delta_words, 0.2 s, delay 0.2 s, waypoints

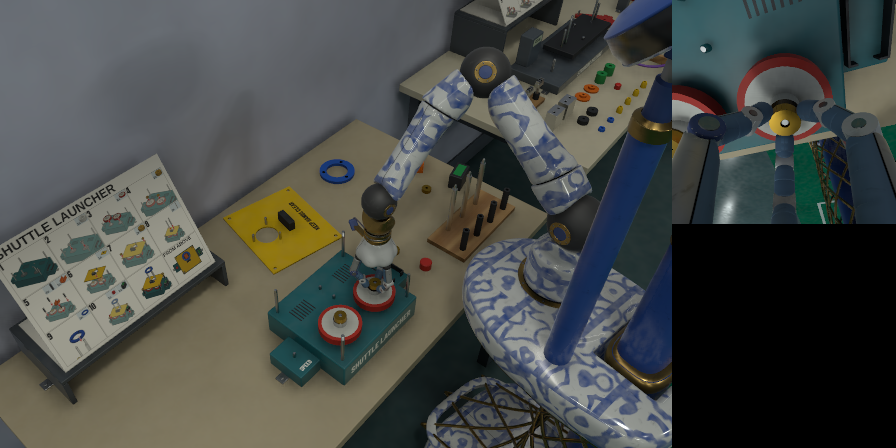R 90 1149 981, 1 100 0, 100 -1 6, 25, tips 0 -20 148, 20 10 148, -17 10 148. Base. Camera 2022, 0 70 71, 100 0 0

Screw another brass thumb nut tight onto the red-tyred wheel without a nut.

R down 1 cw 49 close 17t500509495i487494494m510494494 B500500500
